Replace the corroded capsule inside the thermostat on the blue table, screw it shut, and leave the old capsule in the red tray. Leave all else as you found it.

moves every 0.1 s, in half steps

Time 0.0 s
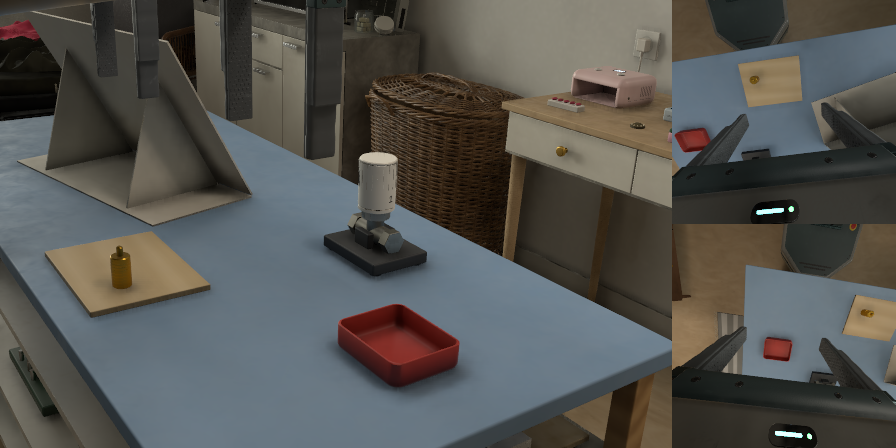C522 R486551422500600500445500584128e511495342 L436558502500600500445500584128e373500558

R498498498 L498498498500500500462
L518502501500502500500
L550508503500506500500
L592516505500512500500
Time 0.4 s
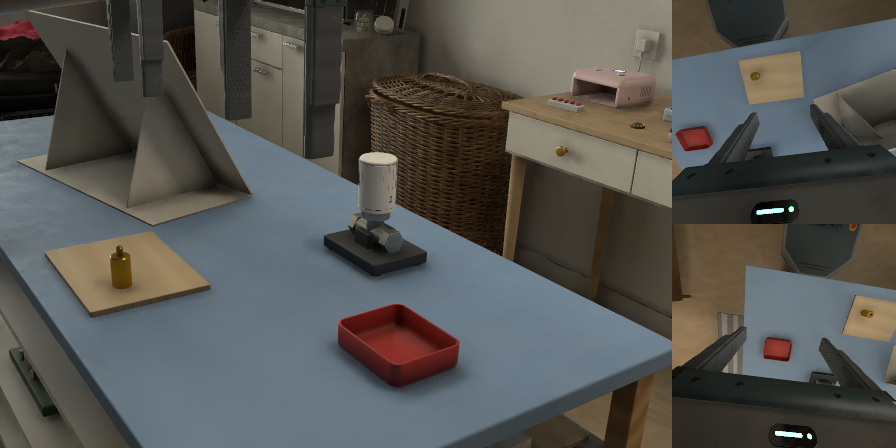C522 R486550422500600500445500584128e511495341 L441559503500600500447500585090e375500558

L626522505500516500500
L646526506500518500500
L654528506502518498500e609516444
L656528509502518496500e610514436
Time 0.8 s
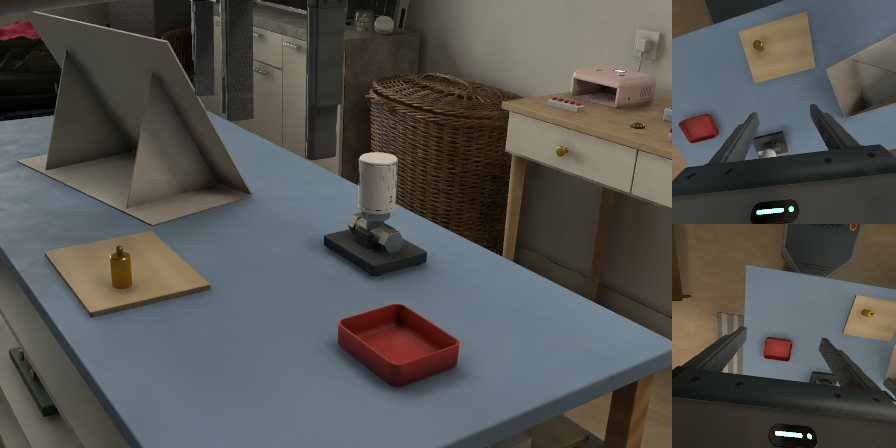C522 R487551422500600500445500584128e511495342 L467564504499600499457500590090e393503550

R496498500 L656528509502520496500e608510428
L656528509502520496500e613516416
L656528509502520496500e611516406
L648528508500518496500
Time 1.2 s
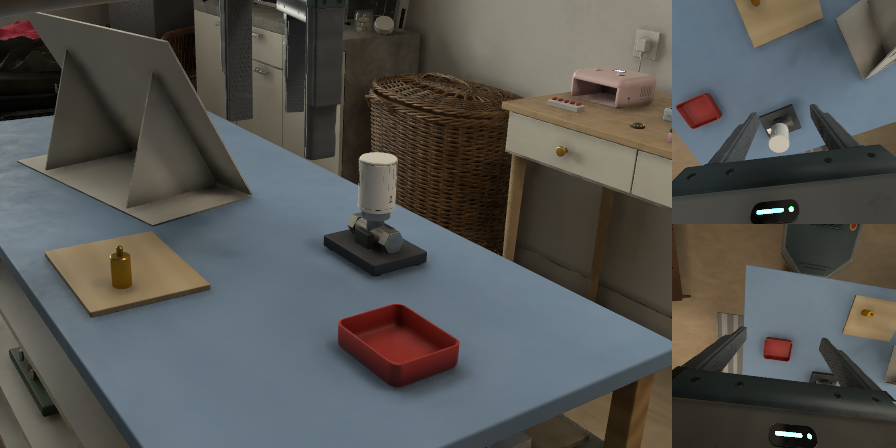C522 R486551422500600500445500584128e511495342 L495569506498600499468500595090e412506536

L636530507502516496500
L612536506502512496500
L578546504
L546544505
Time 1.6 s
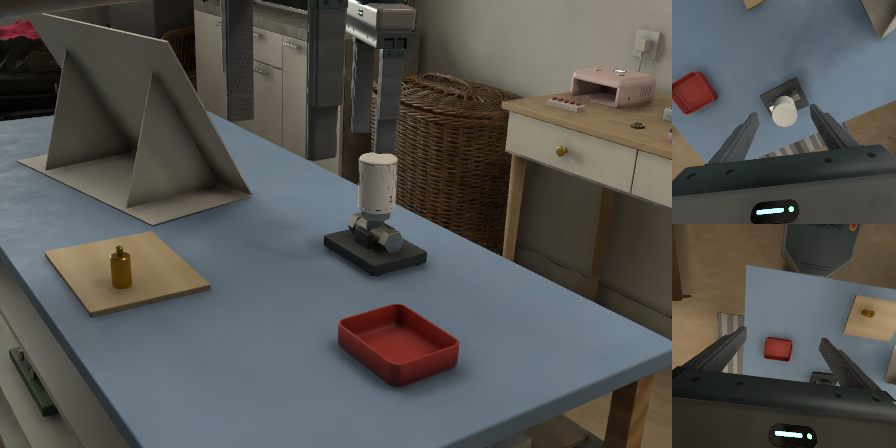C522 R487551421500600500445500584128e511495342 L513576507498600499474500597090e428509518

L520530503
hold
L498500502
hold
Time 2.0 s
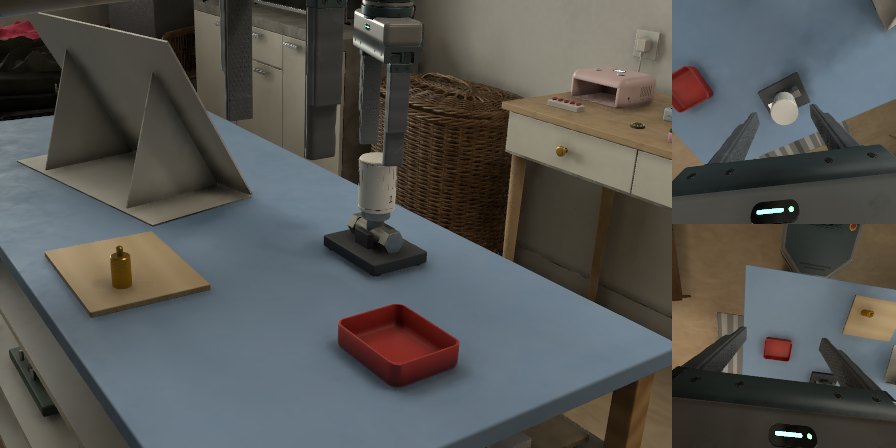C522 R486551422500600500445500584128e511495342 L515579507500600500474500597090e430511515

hold
hold
hold
L494496502
hold
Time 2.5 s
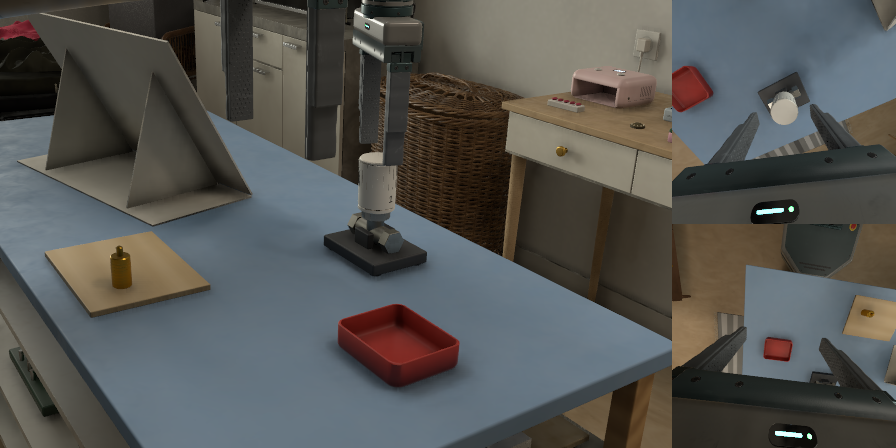C522 R486551422500600500445500584128e511495342 L515579507500600500474500597090e430511516

hold
hold
L496524500500500500485
L496550500
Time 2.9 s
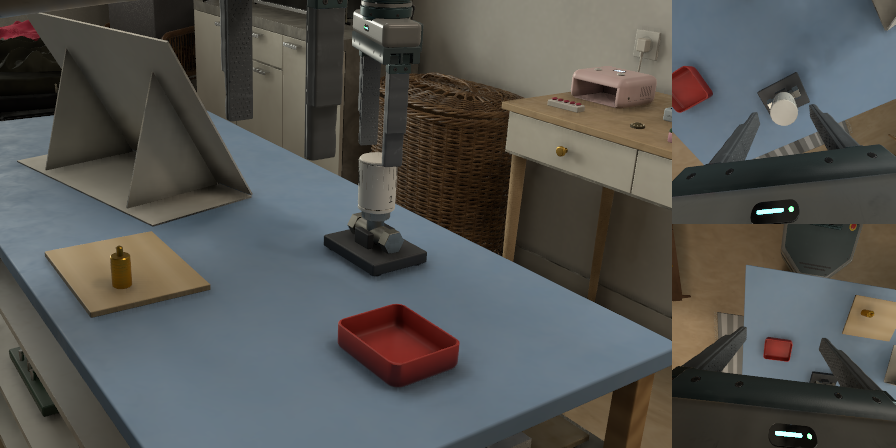C522 R486551422500600500445500584128e511495342 L515581507500600500474500597075e430511516

L494564500500498500500
L496558502
L494536500
L496516500
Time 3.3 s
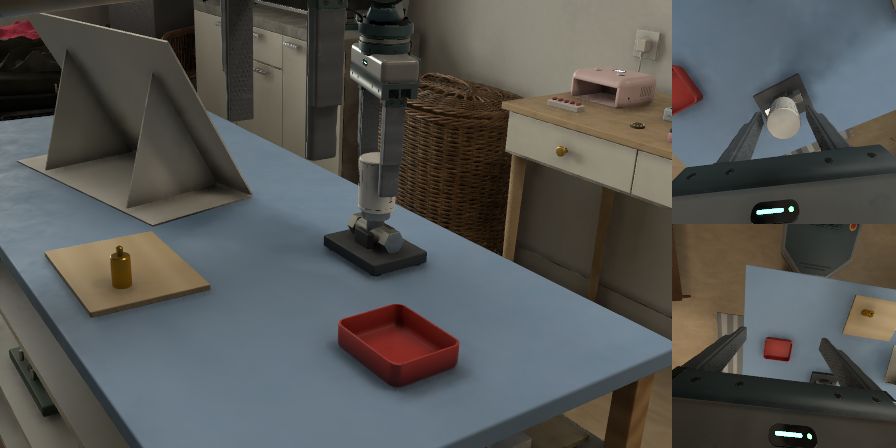C522 R486551422500600500445500584128e511495342 L515591507500600500473500596075e430517516

hold
L496498500
hold
L496498500500500500460
L496498502500500500460
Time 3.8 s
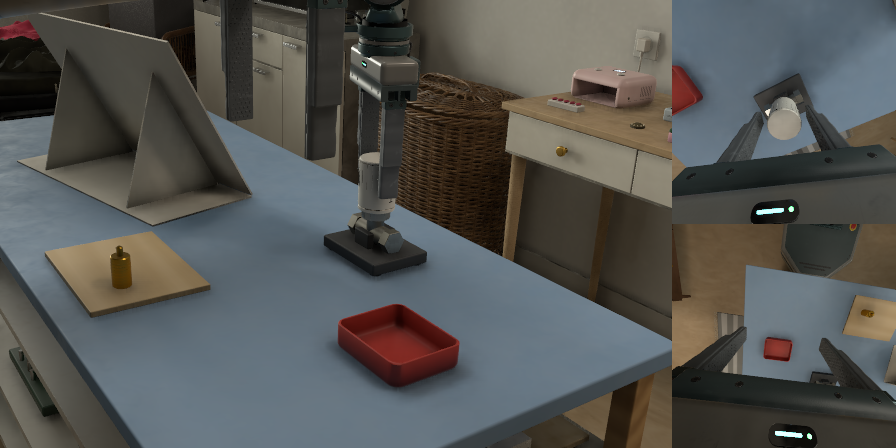C522 R486551422500600500445500584128e511495342 L515591507500600500473500596075e430518516

L496498500500500500460
L496498500500500500460
L496498500500492500490
L496498500500452500490
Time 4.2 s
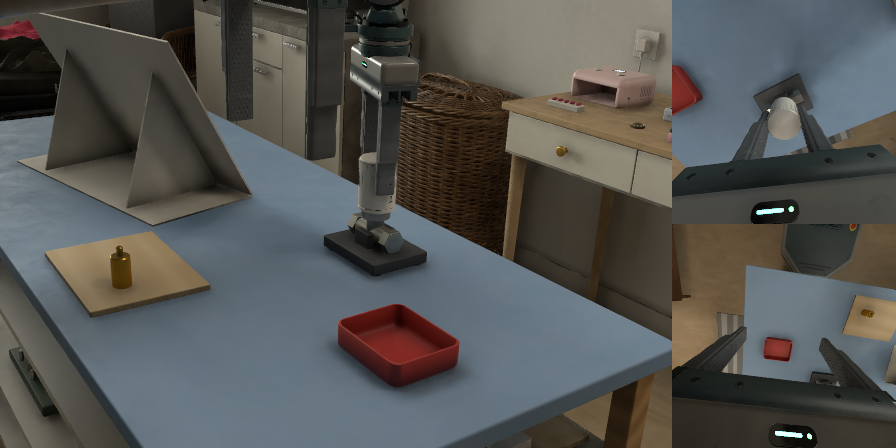C522 R486551422500600500445500584128e511495342 L515591507500600500473500596049e430518516

L496496500500406500490
L496496500500374500500
L496496500500362500500
L496496500500360500500
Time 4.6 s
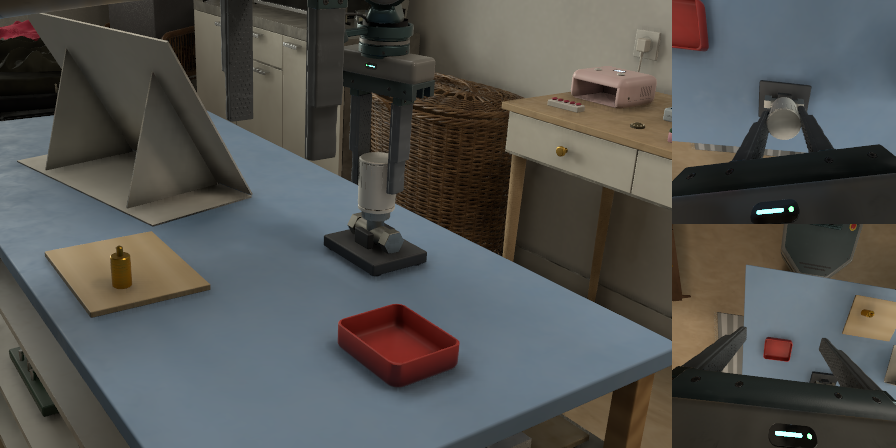C522 R486551422500600500445500584128e511495342 L515591507500600500419500559049e430518516

L496496502500360500500
L496498502500362500500
L496498502500360500500
L496498502500360500500
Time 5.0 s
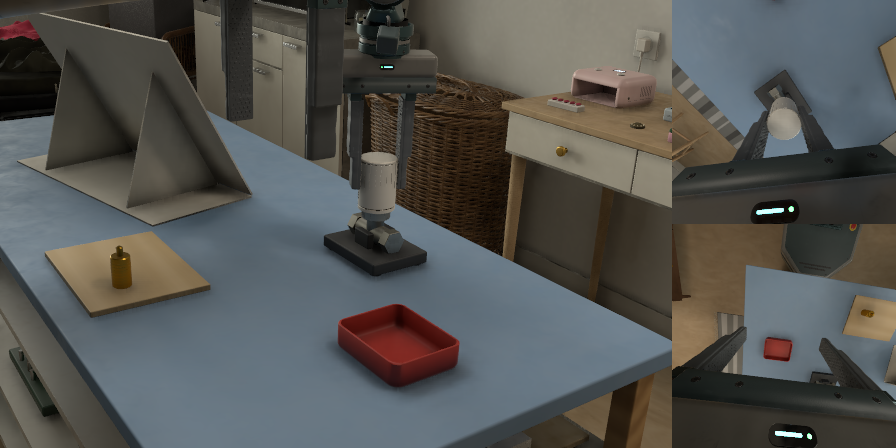C522 R486551422500600500445500584128e511495342 L515591507500600500403500477049e430518516

L496498502500360500500
L496498502500362500500
L496498502500360500500
L494498500500360500500
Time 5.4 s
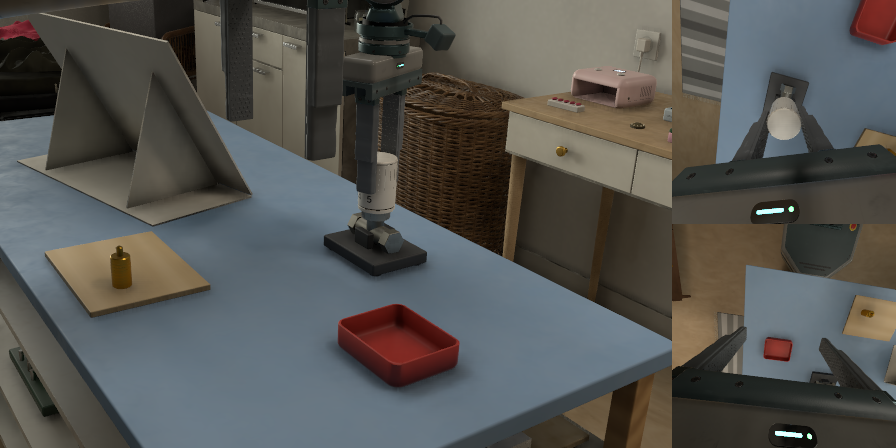C522 R486551422500600500445500584128e511495342 L515591507500600500454500411049e430518516

L494498500500360500500
L494498500500360500500
L494498500500360502500
L494498500500360502500
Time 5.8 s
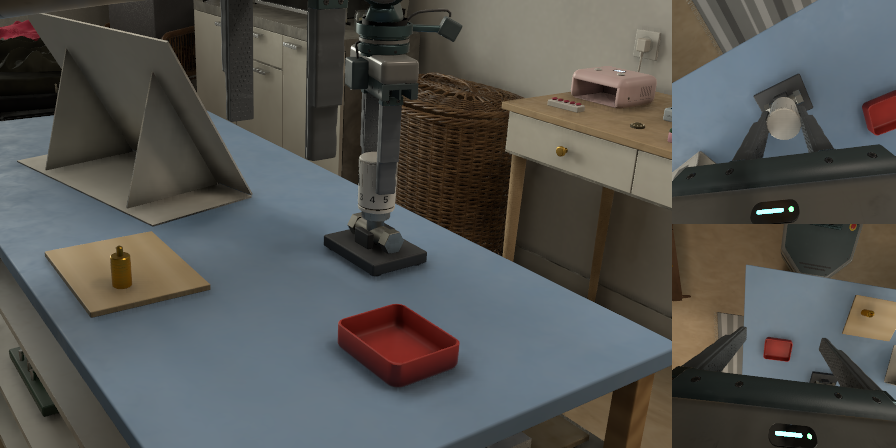C522 R486551422500600500445500584128e511495342 L515591507500600500538500408049e429518516

L494498500500362502500
L494498500500362500500
L494498500500360500500
L494498500500360502500
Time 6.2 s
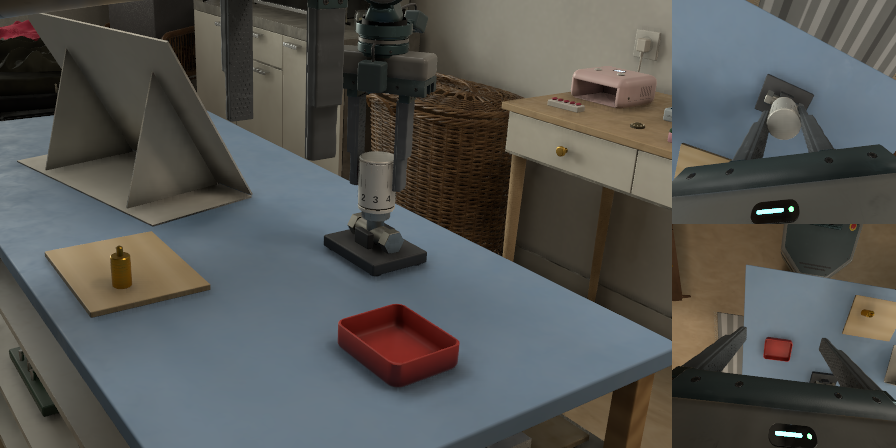C522 R486551422500600500445500584128e511495342 L515590507500600500595500468049e429519516

L494498500500360502500
L496498500500360500500
L496498500500360500500
L496498500500360500500
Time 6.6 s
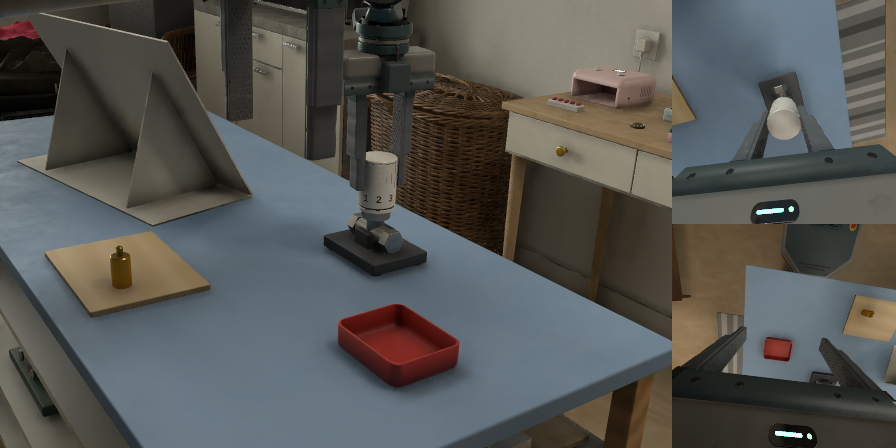C522 R486551422500600500445500584128e511495342 L515590507500600500585500552049e429519516

L496498500500370500500
L496498500500410500500
L496498500500454500500
hold
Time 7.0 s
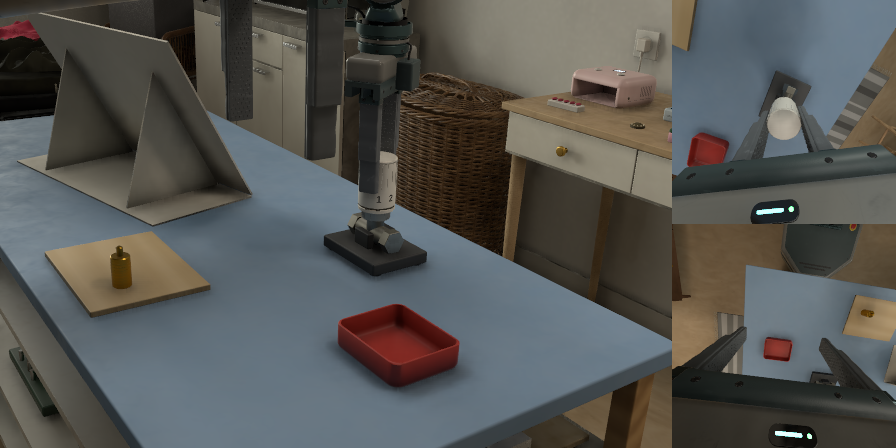C522 R486551422500600500445500584128e511495342 L515590507500600500541500591049e429519516

hold
hold
L496498500500500500515
hold
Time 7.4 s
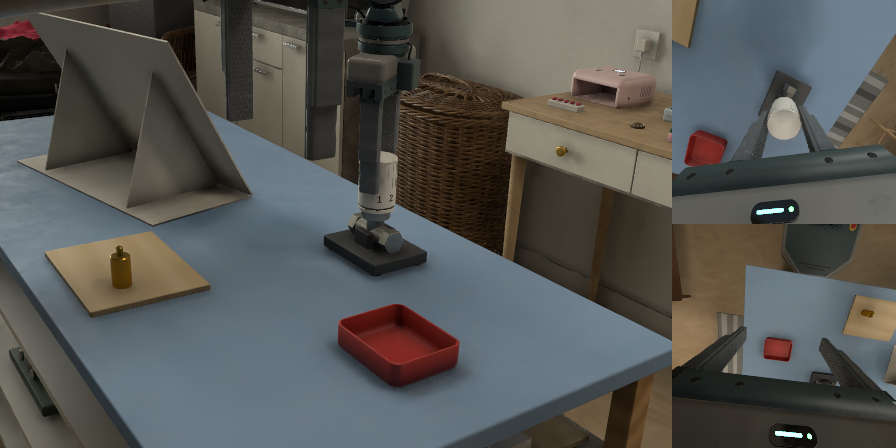C522 R486551422500600500445500584128e511496342 L515590507500600500539500592064e429519516

hold
hold
L496498500500508500500
L496498500500548500500
L496498500498592500500
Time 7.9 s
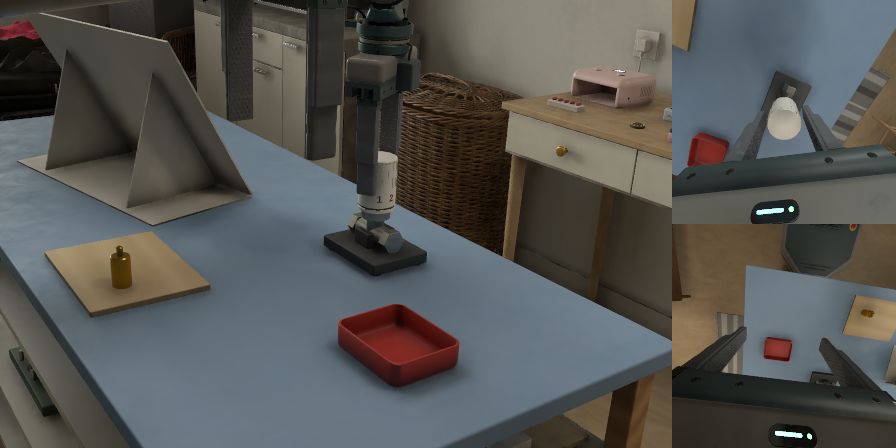C522 R486551422500600500445500584128e511495342 L515591507500600500547500588064e430519516

L496496500498624500500
L496498502500636500500
L496498502500638498500
L496498500500638498500
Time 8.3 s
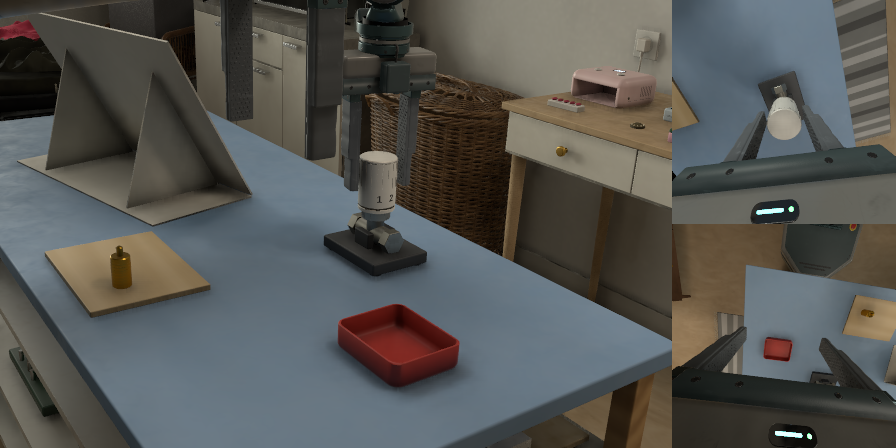C522 R486551422500600500445500584128e511495342 L515591507500600500596500528064e430519516

L496496500500638500500
L498496500500638500500
L498498500500638500500
L498498500500638500500
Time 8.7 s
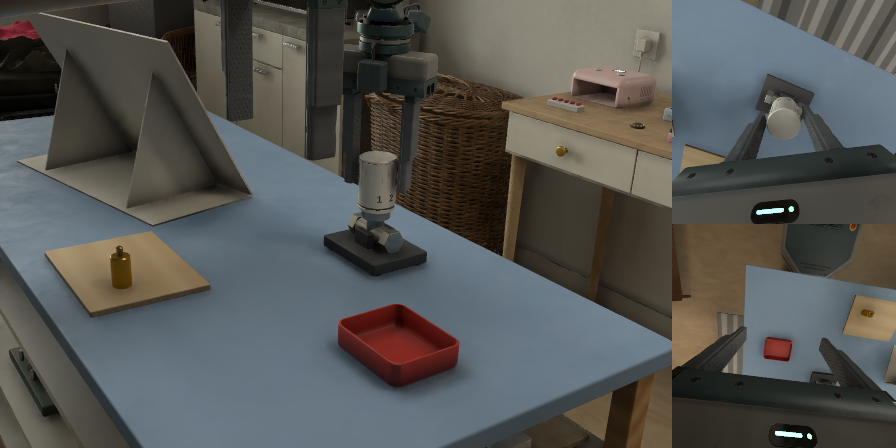C522 R486551422500600500445500584128e511495342 L515590507499600500584500446064e430518515

L496498500500638498500
L496498500498638498500
L496498502498638500500
L496498502500638500500
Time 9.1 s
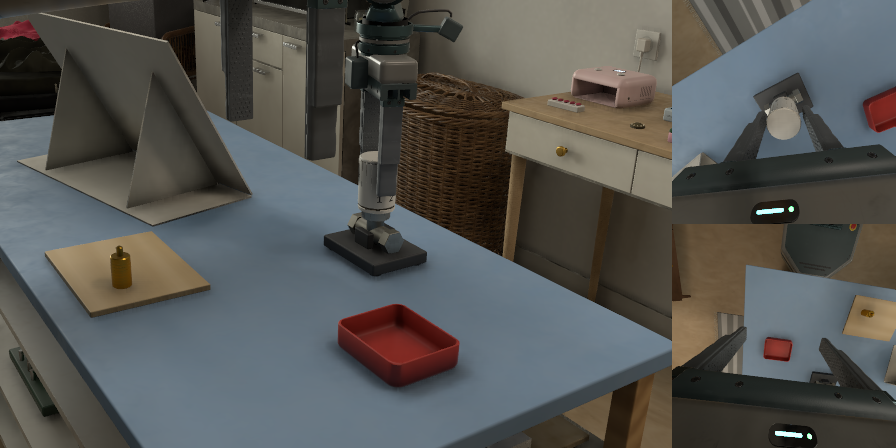C522 R486551422500600500445500584128e511495342 L515590507500600500515500401064e430518516

L498498500500638500500
L496498500500638500500
L496498500500636500500
L496498500500636500500
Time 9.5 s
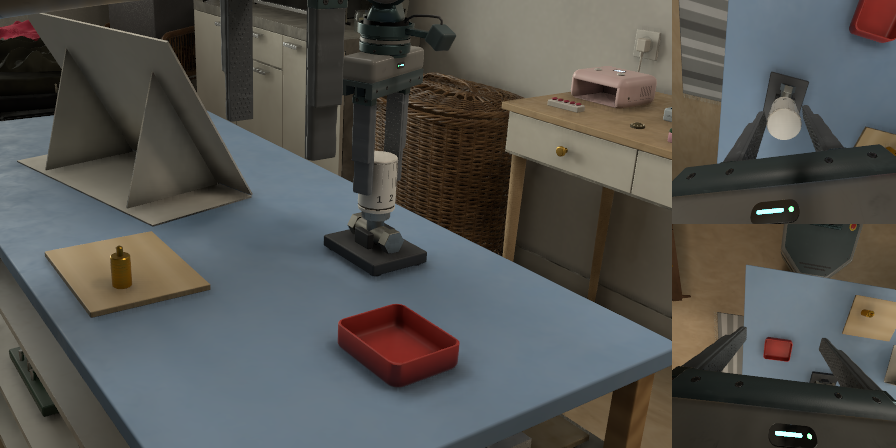C522 R486551422500600500445500584128e511495342 L515590507499600500435500424064e430518515

L496498500498638500500
L496498500498638500500
L496498500498630500500
L496498500500590500500
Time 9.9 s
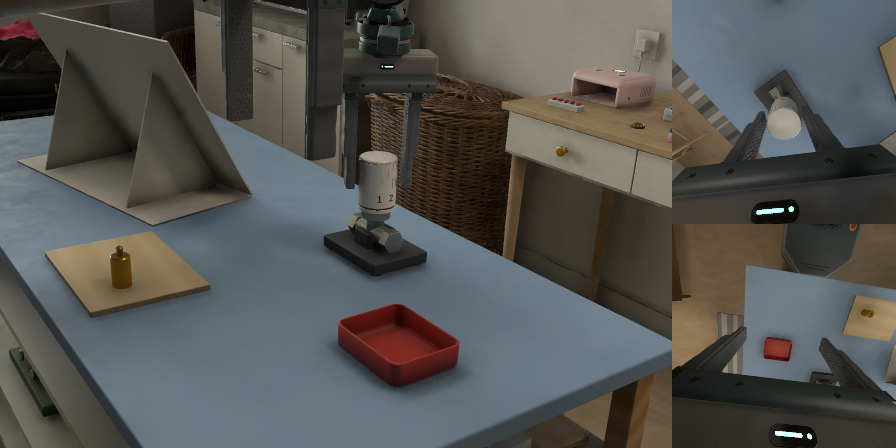C522 R486551422500600500445500584128e511495342 L515591507500600500400500497064e430517515

L496496500500546500460
L496496500500514500460
L496498500500502498460
L496498500500498500490
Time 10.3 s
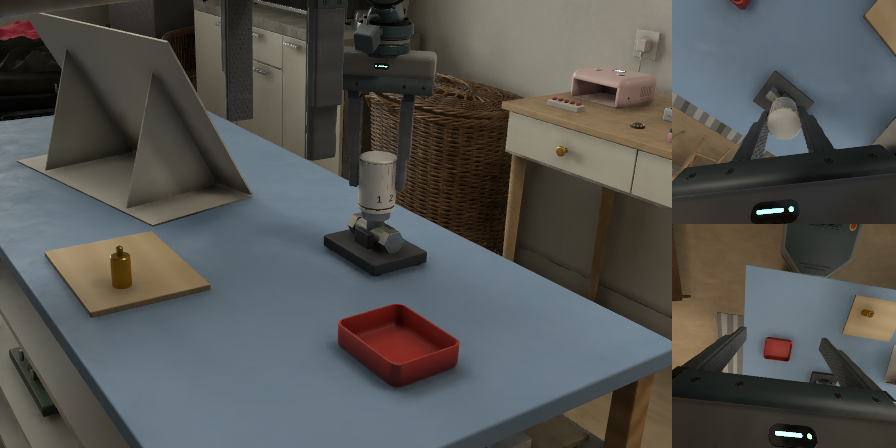C522 R486551422500600500445500584128e511495342 L515590507500600500402500518049e430517515

L498498500500492500490
L496498500500452500490
L498498500500408500500
L496498500500376500500
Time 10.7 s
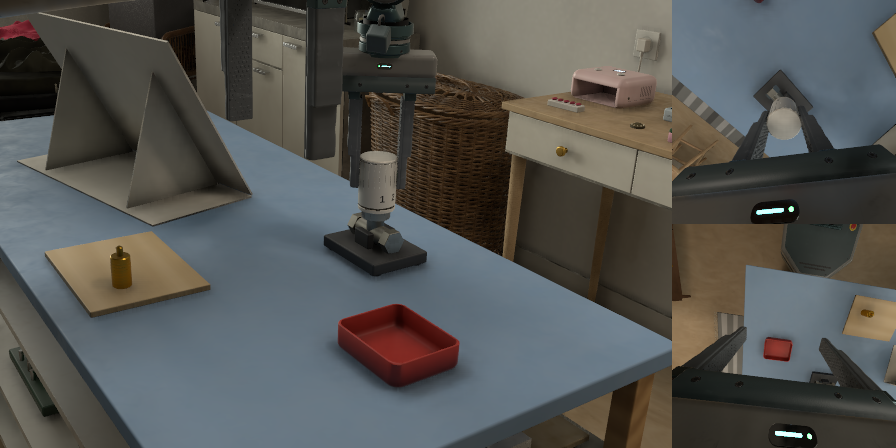C522 R486551422500600500445500584128e511495342 L515590507499600500400499492049e430517515

L496498500500364500500
L496498500500362500500
L496498500500362500500
L496498500500362500500
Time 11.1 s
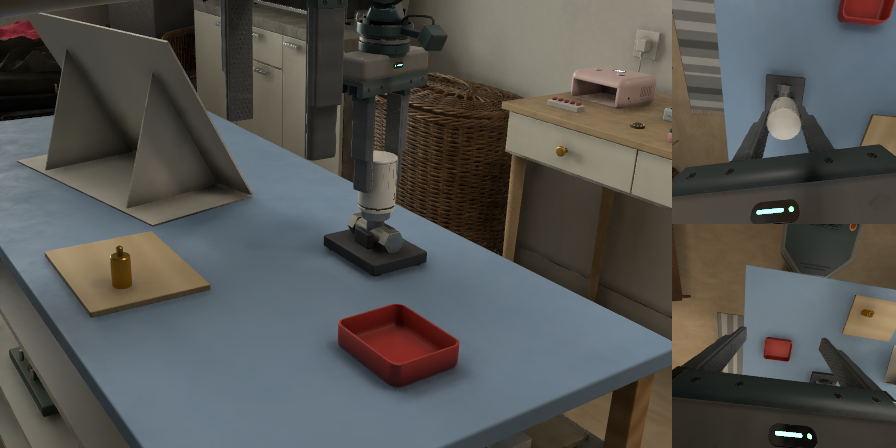C522 R486551422500600500445500584128e511496342 L515590507500600500439500421049e430518516

L496498500502362500500
L496498500502362500500
L496498500500362500500
L496498500500362500500
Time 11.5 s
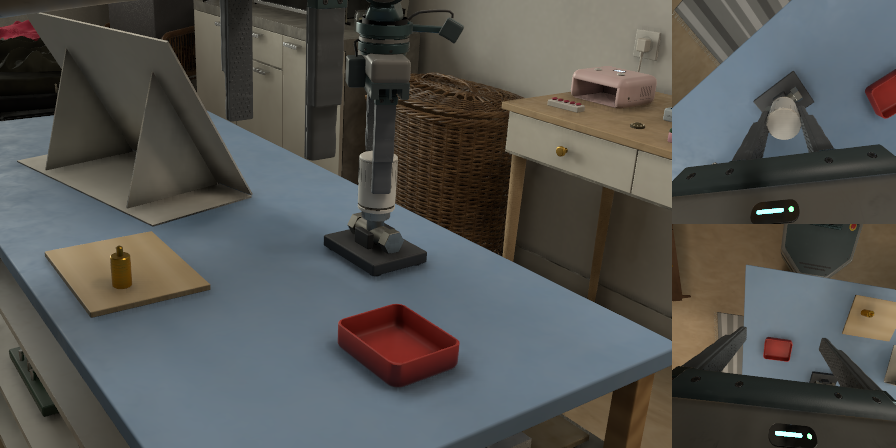C522 R486551422500600500445500584128e511496342 L515590507500600500520500402049e430518516

L496498500500362500500
L496498500500362502500
L496498500500362502500
L496498500500362502500
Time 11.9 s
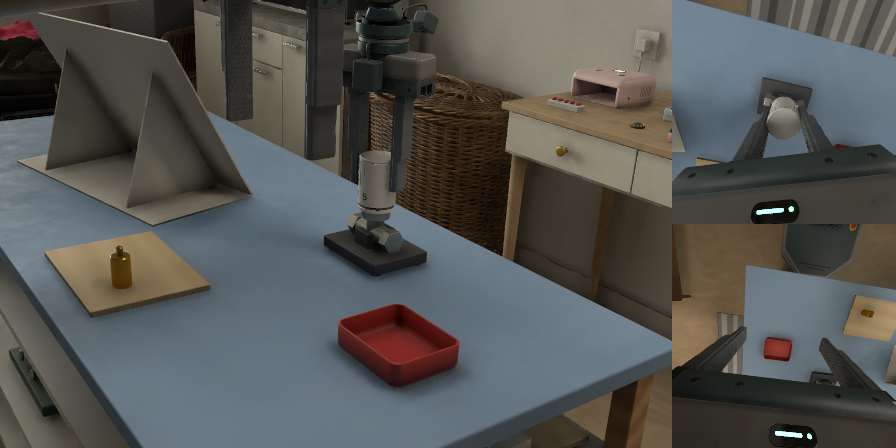C522 R486551422500600500445500584128e511495342 L515590507500600500587500451049e429518516

L496498500500362502500
L496498500500362502500e507510486
L496498500500362502500
L496498500500362502500
